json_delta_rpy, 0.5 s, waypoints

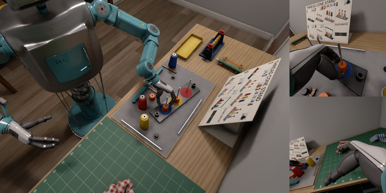R 448 -205 209, 10 86 -50, 99 -12 0, 96, tips 15 -12 123, 21 106 124, 4 106 125. L 562 304 58, 43 -28 -86, -52 -86 2, 41, tips 15 -19 124, 21 -75 125, 4 -75 125. Base. Camera 878 -73 860, -44 33 -84, 59 81 1

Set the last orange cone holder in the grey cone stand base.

{"right": {"position": {"x": 0.0, "y": -0.1, "z": -0.3}}, "left": {"position": {"x": -79.0, "y": 4.4, "z": 33.8}, "rotation": {"roll": 1.3, "pitch": 0.9, "yaw": -12.8}, "grip": 0.48, "thumb": {"thumb_x": -0.1, "thumb_y": 2.9, "thumb_z": 0.0}, "index": {"index_x": 0.0, "index_y": -2.9, "index_z": 0.0}, "middle": {"middle_x": 0.0, "middle_y": -2.0, "middle_z": 0.0}}, "base": {"forward": -0.2, "left": 0.5, "turn_left": 0.0}}
